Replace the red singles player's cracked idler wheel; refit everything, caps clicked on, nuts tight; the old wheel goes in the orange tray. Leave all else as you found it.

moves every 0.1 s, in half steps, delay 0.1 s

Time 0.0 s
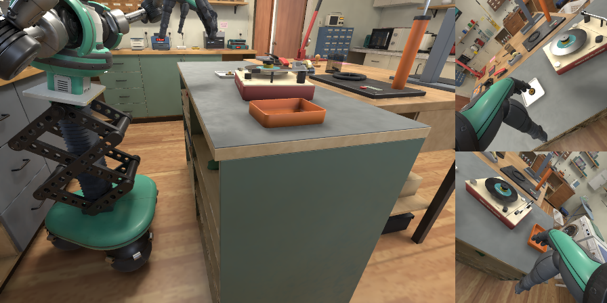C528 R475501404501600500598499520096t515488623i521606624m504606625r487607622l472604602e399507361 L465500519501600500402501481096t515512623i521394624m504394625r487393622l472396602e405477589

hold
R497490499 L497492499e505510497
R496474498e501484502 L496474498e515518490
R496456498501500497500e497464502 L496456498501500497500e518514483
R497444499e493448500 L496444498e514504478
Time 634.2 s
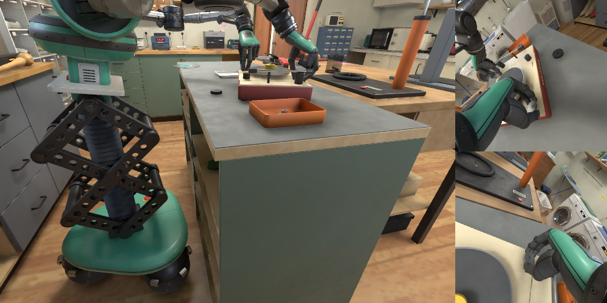C528 R561531450500600501595500468017t514529624i523562626m505561625r490541557l479540552e496480378 L517532497500600500487500599017t517470624i524439625m507437625r491459557l479459551e438488551

R500500500497538499500t505526490r500502499l500501499 L501498497498540501500
R500500500498510501500 Li497513495r500498499
hold
Rt505521493i498487495m500492496
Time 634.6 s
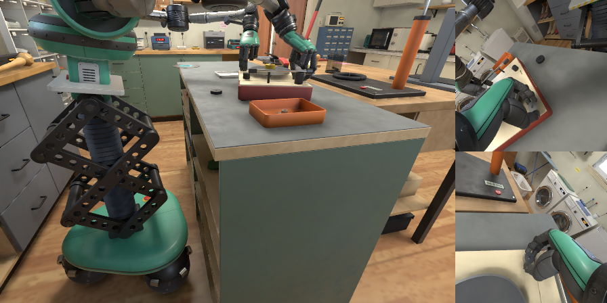C528 R561531450500600500583500444017t514529624i523562626m505561625r490543556l478542551e498479388 L517532497500600500515500599017t516470624i524439625m507438625r490458556l478459551e445488541

Rt504516495i499490496m500494497 Lt499476491i498512496m499511496
R500500500500496500500t502507498i499495499m500497499 L502498499500498500500t499489497i499505498m500505498
R500500500500494500500t499500500i499500500m500500501 L502498499500492500500t500501500i500499500m501500500
R500500500500486500500t500499500i500501500m500501500 L502498499500484500500m500499500
R500500500500476500500t500499500i500502500m500502500 L502498499500476500500t500501500i500499500m500498500
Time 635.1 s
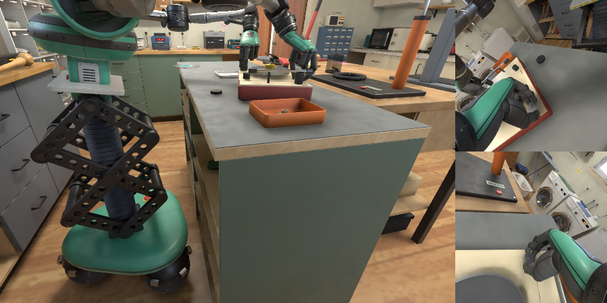C528 R561531450500600500584500446019t514528624i523563626m505562625r490543556l478542551e498479388 L517532497500600500512500599019t516472624i524438625m507437625r490457556l478459551e445488541

R500500500501450502500t500499500i500502500 L500496500502450499500t500501500i500498500m500498500e469496550
R500502500501420502500t500497500i500504500m500504500 L500490500502420499500t500503500i500496500m500496500
R497502499501402502500t500493500i500509500m500508500r500498504l500499504e473502424 L498490501500402500500t499506500i500491500m500493500r500502504l501502502
R497502499503396501500t501494500i500510500r500499504l500499503 L498492501500396500500t499505500r500501504l500502505
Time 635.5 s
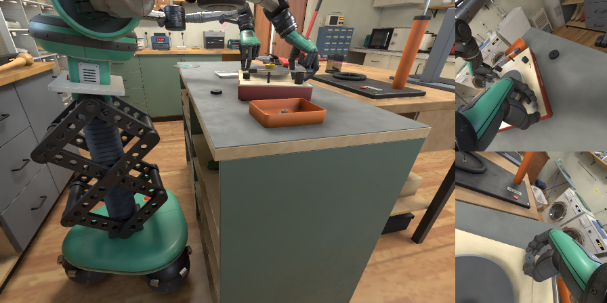C528 R561531450500600500597500478024t514525624i523565625m505564625r490543556l478542551e496479379 L518531497500600501477499597025t516474624i524435625m507434625r490457556l478459551e438488551

R498502501503400501500t501498500i501508500m501505500r500498507l501498506 L500498500499398498500t499502500i500495500r500502507
R500502500502404499500i501505499l500499503 L500500500499404498500i500499500r500500504
R502500499502406499500i501503500r500500503l500500503 L499502498500408500500r500500503l500499503e490480510
R502500499503408501500i500501500r500500502l500500502 L502506499500406500500r500500502l500499503e505500497
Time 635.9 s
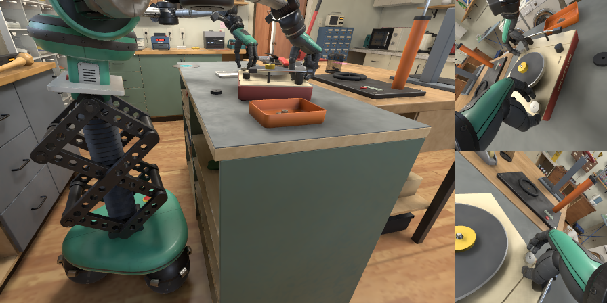C528 R561531450500600499588500547037t515521624i524575625m506571625r490541563l478540557e491481368 L517530497500600501419500559035t515478624i524428625m507428625r490459562l478461555e430482560

R502500499503408501500i500497500r500500502 L502510499500406500500r500500502l501500502
R503500501500406500500i500496500 L502506499500404500500r500500502
R501498502500404500500i500496500r500500502l501500501e524512554 L502500499502402499500r500500502l500501501
R500498500500400500500 L500500500502398499500r500501501
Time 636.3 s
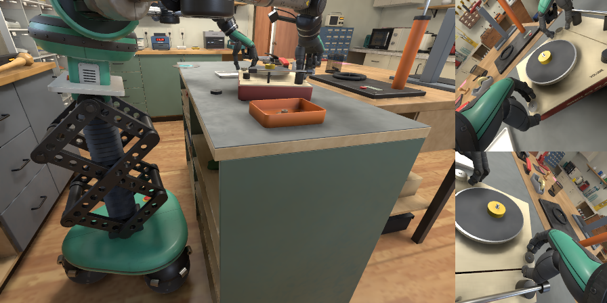C528 R561531450500600499540501592036t515521624i524574625m506571625r490541565l478540558e492484370 L517532497500600499400499496035t515478624i524428625m507428625r490459565l479460558e433481557

R500498500502398499500 L500498500503398501500l500500501
R497500502503426501500 L500500500503426501500l501500501
R498500501501466502500
L498500501501492502500
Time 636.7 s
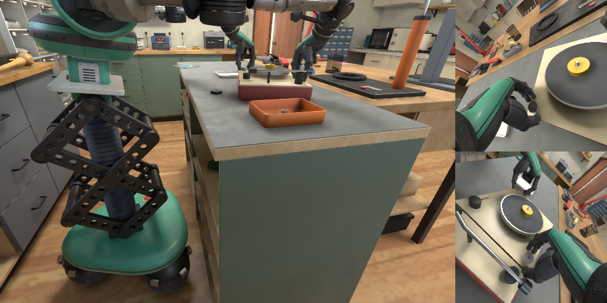C528 R561531450500600501476499597035t515521624i524572625m506571625r490541566l479540559e498486386 L518532497501600500423500436035t515478624i524428625m507428625r490460566l478461559e442481546

R497498499499500498500
L497500499
hold
Rt500501500m500499500 Lt500498500i500502500m500502500
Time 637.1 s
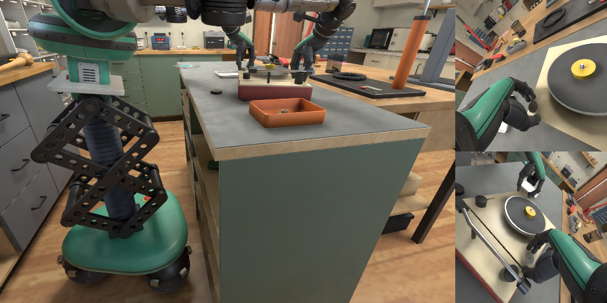C528 R561531450500600501473499596035t515521624i524572625m506571625r490541566l479540559e498486388 L518532497500600500425500434035t515478624i524428625m507428625r490460566l479461560e443481545

Rt500504500i500496500m500496500 Lt500495500i500505500m500505500
R500498500500502500500 Li500505500
Rt500504500i500496500m500495500 L499498498500502500500t500495500i500505500m500505500
R500498500500502500500t500503500i500496500m500495500 Lt500496500i500505500m500505500
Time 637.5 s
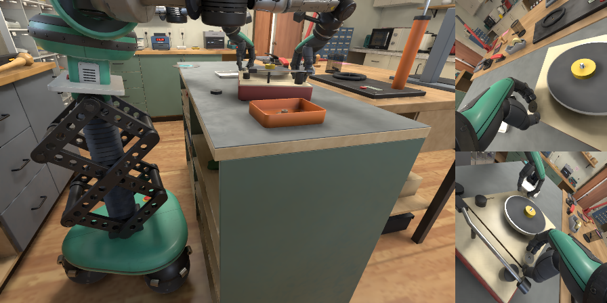C528 R561531450500600501473500596029t515524624i524569625m506568625r490541566l479540559e498486387 L518532497500600500425500434027t515474624i524432625m507432625r490460566l479461560e443481545

Rt500503500i500496500m500495500 L500500500500502500500t500496500i500505500m500505500
R500500500500502500500t500503500i500496500m500495500 Lt499500500i500505500m499500500
Rt500504500i500496500m500495500 L498500501500502500500i500506500
R500500500500504500500t500499500i500498500m500501500 L498500501500504500500t500495499i499502499m500503499
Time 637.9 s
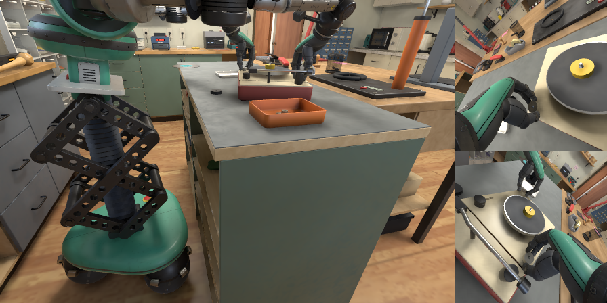C528 R561531450500600501474499597022t515527624i524564625m506563625r490541566l479540559e498486387 L518532497500600500424500435021t515472625i524437626m507435626r490460566l479461560e442481545

R500500500498536501500t501508498i499497499m500496498r500500499 L498500501498536501500t501484495i498506497m500509497r500500498l500500498e480494528
R501502497497578499500t502519494i498493497m499491496r500500497l500500498e476490415 L500502500498578501500t502475492i498510496m500512496r500500497
R498500497499600498500t503529490i498488496m499487494 L498500501500600500500t502471489i498514495m499513495r500500497l501500497
R497500499502600499500t503526490r500500497l501500497 L498498501500602500500r500500497
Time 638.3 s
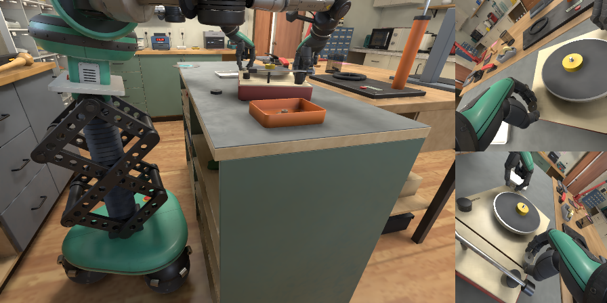C528 R561531450500600499501501600019t515529624i524563625m506562625r490541565l479540559e496485379 L518532497499600500410499457018t516471624i523439625m506437625r490460564l479461558e438480551

R498500501502596499500i498486495m500487494r500500497 L499500503498598501500m499513494r500500497l501499498e458508541
R498500501500594500500r500500497l501500498 L501500502497596499500r500500497l500500498e469500529
R498500501500594500500r500500497l500500498 L501500502497594499500r500500497l500500498
R498500501500594500500t506525491i498487496m499486494r500500497l500500498 L501500502497594499500
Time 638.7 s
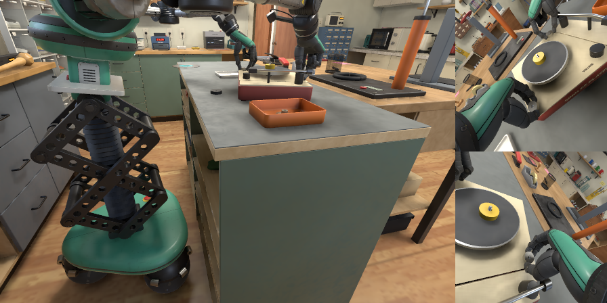C528 R561531450500600499565501576017t513530623i524563625m506562625r490540562l479540556e490481367 L517532497499600501403499526017t516470624i524439625m506437625r490460561l479460555e430482559

R498500501499594498500 L501500502497594499500r500499497l500499498
R500500500499578498500t509525491r500501497l500501498 L500498500497578499500
R500500500499544498500 L500498500497542499500e511510488
Re505506511 L502498499499514498500t499473489m500512495r499499499l500499498
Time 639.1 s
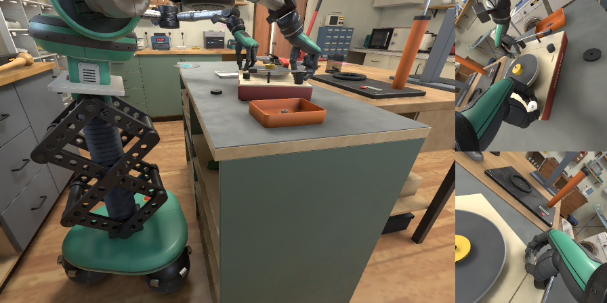C528 R561531450501600501597499523017t511530623i524562625m506562625r490541559l479540553e492480370 L517532497500600500437500578016t518470624i524439625m505438625r491459558l479460553e431487558

R500500500498502501500t511526491r499501499l500501499
hold
Lt498473489r500498499
Rr500501499l500501499
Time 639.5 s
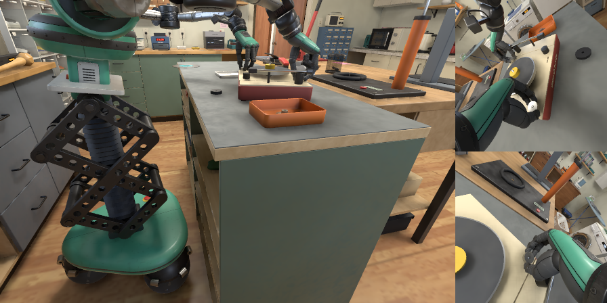C528 R561531450501600500599499517017t513530624i524562625m506561625r490542557l478541552e492480371 L517532497500600500442500581017t517470624i524439625m506438625r490459557l478459551e432487558

hold
hold
R500500500498544501500 L501498502500542500500
R500500500498578501500 L500498500500578500500
R501500502499564498500t510526490i496486495m500487494 L502498499498564501500
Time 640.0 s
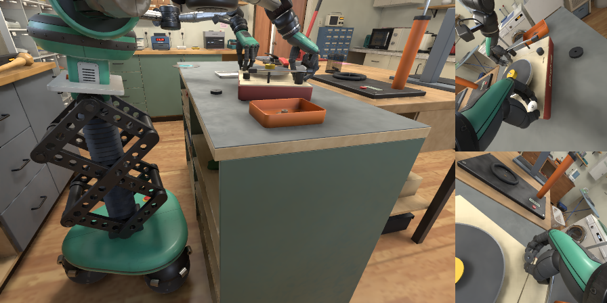C528 R561531449500600500600500498016t512530624i525562625m505561625r490543556l478542551e493480373 L517532497500600500458500591017t517470624i524439625m506438625r490457556l478459551e433488556

L502498499498528501500
Lt495473489
R502500499
R503500501498502501500
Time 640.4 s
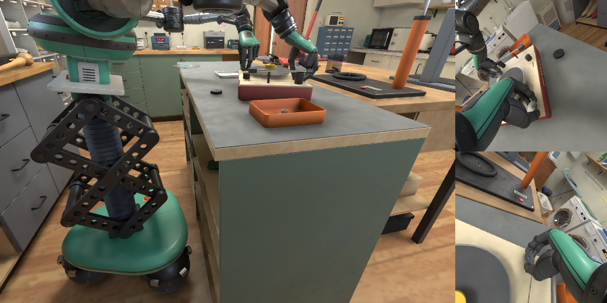C528 R561531449501600500598499480017t513529624i524562625m506560625r490543556l478542551e495481378 L517532497500600500476500597016t517470624i524439625m506438625r490457556l478459551e438489551

Rt511527490m500489495
hold
hold
L502498499500542500500
L502498499500578500500
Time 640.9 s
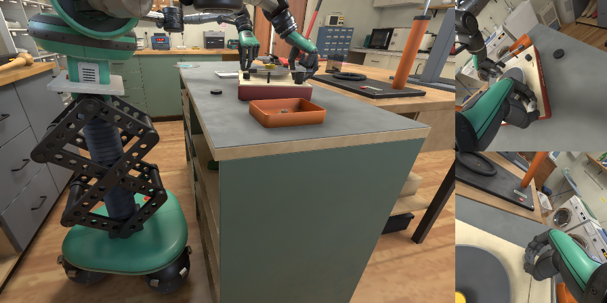C528 R561531449500600500598500479017t513529624i524562625m506560625r490543556l478542551e495481378 L517532497500600500476500597017t517470624i524439625m506438625r490457556l478459551e438489551

L502498499500564500500
Rt511528489 L501498497500528500500t494473489
hold
hold
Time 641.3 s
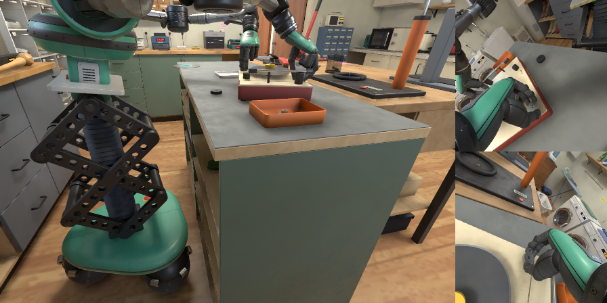C528 R561531449500600500598500479017t514529624i524563625m506560625r490543556l478542551e495481378 L517532497500600500514500599016t520470624i524438625m505439625r490457556l478459551e445489541

Lt491473489m501510496
Rt505527490
hold
hold
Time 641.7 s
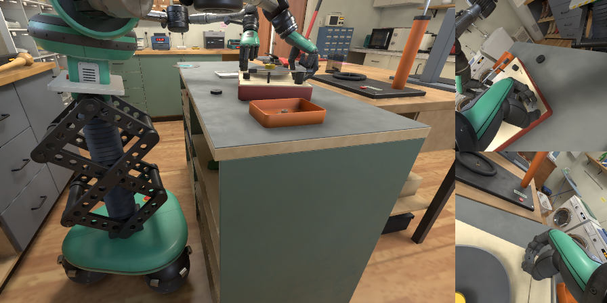C528 R561531449500600500598500479017t519529624i523562625m506560624r490543556l478542551e495481378 L517532497500600500514500599017t519470624i524438625m506439625r490457556l478459551e445489541

R502500499500536500500t503527490 L502498499500536500500t490473489
R502500499500564500500e518494555 L502498499500566500500
R502500499500552500500 L502498499500554500500
Lt488473489
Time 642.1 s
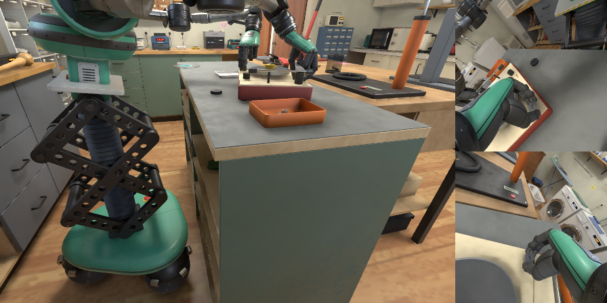C528 R561531450500600500591500458017t515530624i524562625m506561625r490543556l478542551e497480384 L518532497500600500535500594017t519470624i524438625m506438625r490457556l478459551e449488533

R499500496500506500500
hold
Rt510527490i498487495
R501500497
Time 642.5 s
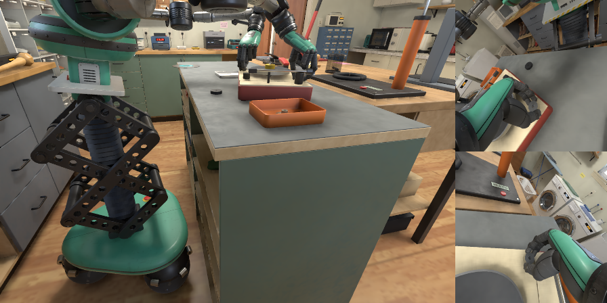C528 R561531450500600500586500450017t514529624i524562625m507561625r490543556l478542551e498480386 L518532497500600500543500590017t520470624i524437626m506439625r490457556l478459551e451487529

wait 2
Rt505514496i498493498m499494498 Lt493486496i499507498m500505498
Rt499500500i499500500m500499500 Lt500501500i500501500m500501500
Rt500499500i500501500m500501500 Li500499500m500499500
Rt500499500i500502500m500502500 Lt499501500i500498500m500498500
Rt501499500i500502500m500503500 Lt498501500i500498500m500497500
Rt500498500i500503500m500503500 Lt498502500i500497500m500497500
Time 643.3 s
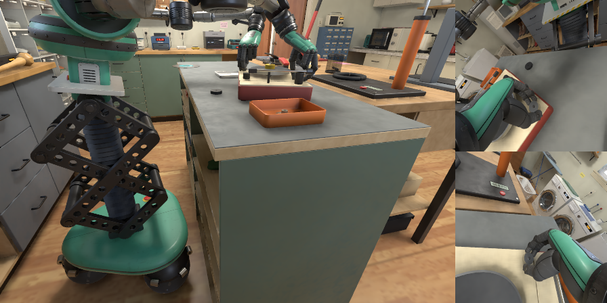C528 R561531449500600500586500450021t514526624i524563625m506562625r490543556l478542551e498480386 L518532497500600500544500590022t521473625i524435626m506437625r490457556l478459551e451487528

Rt501493500i500508500m500509500r500500503l501498502 Lt496507500i500493500m500492500r500501504l500500502
Rt501486499i500513500m500514500r500499504l500499502 Lt496506500l500501503
Rt502484499i500512500m500513500r500498507l500499504 Lt496503500r500502507l501502506
Rt501488499m500509500l500499503 Lr500500504
